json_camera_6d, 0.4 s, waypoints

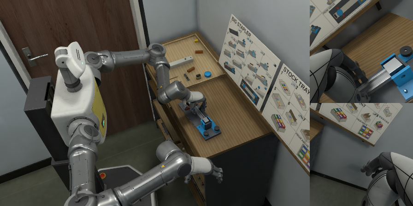R 182 287 1321, 13 68 72, 99 -15 -4, 104, tips 9 -10 133, 25 112 135, 7 113 135, -11 113 131. L 230 41 1803, 13 66 74, -90 39 -19, 17, tips 15 -31 134, 26 -65 135, 5 -64 135, -11 -47 60. Base. Camera 1428, -13 -68 -72
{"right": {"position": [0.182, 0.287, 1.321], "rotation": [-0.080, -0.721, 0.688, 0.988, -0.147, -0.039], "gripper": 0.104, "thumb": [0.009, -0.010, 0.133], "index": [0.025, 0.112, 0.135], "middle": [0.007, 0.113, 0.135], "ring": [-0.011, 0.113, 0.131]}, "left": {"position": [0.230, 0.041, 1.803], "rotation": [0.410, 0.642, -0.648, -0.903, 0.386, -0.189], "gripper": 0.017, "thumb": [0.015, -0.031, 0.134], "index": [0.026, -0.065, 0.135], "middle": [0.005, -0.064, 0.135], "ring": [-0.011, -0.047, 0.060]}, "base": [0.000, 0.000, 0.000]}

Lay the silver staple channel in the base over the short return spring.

{"right": {"position": [0.182, 0.287, 1.321], "rotation": [-0.080, -0.720, 0.689, 0.988, -0.147, -0.039], "gripper": 0.104, "thumb": [0.009, -0.010, 0.133], "index": [0.025, 0.112, 0.135], "middle": [0.007, 0.113, 0.135], "ring": [-0.011, 0.113, 0.131]}, "left": {"position": [0.232, 0.045, 1.804], "rotation": [0.410, 0.642, -0.648, -0.903, 0.386, -0.188], "gripper": 0.002, "thumb": [0.011, -0.067, 0.120], "index": [0.023, -0.047, 0.128], "middle": [0.005, -0.046, 0.126], "ring": [-0.011, -0.046, 0.061]}, "base": [0.000, 0.000, 0.000]}
